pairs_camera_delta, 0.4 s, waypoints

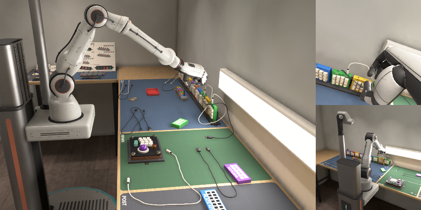R 233 -111 1658, 23 74 63, 97 -23 -8, 5, tips 25 47 154, 25 86 157, 9 61 104, -14 57 93, -30 55 84. Base. Camera 659, 1 -94 -35

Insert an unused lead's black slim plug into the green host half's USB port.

position x=+22 y=+42 z=+58 rotation rx=-6.2 ry=+21.2 rz=-13.1 grip=+1 thumb thumb_x=+0 thumb_y=+0 thumb_z=+1 index index_x=+0 index_y=+2 index_z=+0 middle middle_x=+0 middle_y=+0 middle_z=+1 ring ring_x=+0 ring_y=+0 ring_z=+1 little little_x=+0 little_y=+0 little_z=+0 | base forward=+0 left=+0 turn_left=+0.0
